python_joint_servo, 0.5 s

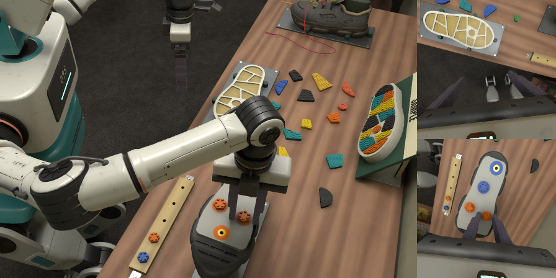R joints 121 37 -112 62 -67 100 124, 554 -320 194, 0 0 -100, 98 -21 0, 35. L joints 119 35 -94 100 -64 98 -114, 418 137 185, 0 0 -100, 0 -100 0, 128. Torso joints 242. Base. Camera 463 -767 897, 2 68 -74, 100 -1 2
right.servo_j([2.117, 0.646, -1.955, 1.081, -1.175, 1.744, 2.164])
right.gripper.move(0.035)
left.servo_j([2.080, 0.607, -1.649, 1.751, -1.120, 1.705, -1.983])
left.gripper.move(0.128)
torso.move(0.242)
base.move(0.000, 0.000, 0.000)

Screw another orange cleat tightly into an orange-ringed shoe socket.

right.servo_j([2.075, 0.661, -1.862, 1.086, -1.239, 1.780, 1.001])
